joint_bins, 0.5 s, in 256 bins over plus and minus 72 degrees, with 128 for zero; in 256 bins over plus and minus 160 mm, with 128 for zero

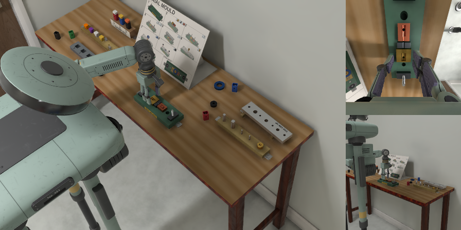R joints -92 95 81 120 81 96 61, 579 218 60, 0 0 -100, -100 0 0, 47. Torso joints 589. Base. Camera -108 -880 1437, 37 53 -76, 75 -66 -9

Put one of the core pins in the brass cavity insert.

137 132 117 135 121 124 110 100 128 128 128 128
